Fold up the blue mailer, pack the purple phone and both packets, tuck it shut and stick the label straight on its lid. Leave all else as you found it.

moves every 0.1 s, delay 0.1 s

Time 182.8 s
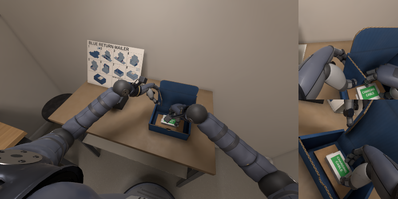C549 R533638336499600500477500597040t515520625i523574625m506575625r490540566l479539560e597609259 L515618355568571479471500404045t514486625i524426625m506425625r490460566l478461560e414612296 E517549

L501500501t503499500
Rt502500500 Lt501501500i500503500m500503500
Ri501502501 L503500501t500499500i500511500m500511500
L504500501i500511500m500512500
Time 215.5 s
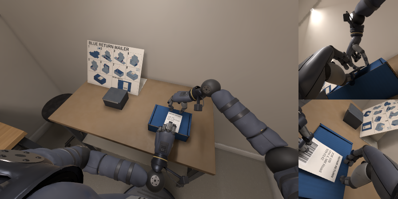C549 R537631347499600500411499546034t516521625i525570626m507570626r490540566l479539560e601595272 L525628315527545585486589457014t515468625i524439626m506440625r490460566l479461560e429625283 E517549

R502501500t498502500m500500501 L456491502t500499499e458482503
R501494498t498503500i499499500 L456489510e456476505
R497493487t500503499i500498499m499499500 L456488512e456472505
R494497477t501503499i500498499m499497499 L458489511t499500500e460471504
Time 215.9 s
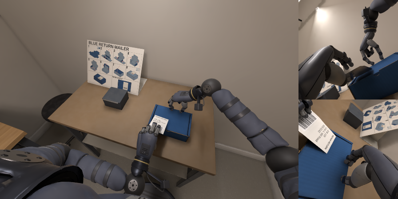C549 R537630346500600499411500546032t514523625i524570626m507571627r490540566l479539560e601594271 L506623314527546585486589457012t515466624i524439626m506440625r490460566l479461560e411617283 E517549

R496508482i500498499 L475493506e476481502
R499514494m500498499 L493498502
R500511499
R502506500 L501501501
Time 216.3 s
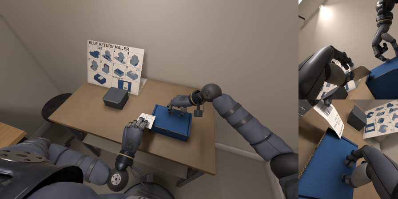C549 R536631340500600500411500546026t515526624i524567625m506567625r490540566l479539560e604596268 L494620317527545585486589457012t515466624i524439626m506440625r490460566l479461560e400608285 E517549

R501499500 Lt500500501
R500492498
R497491487 Lt500501501
R494497477
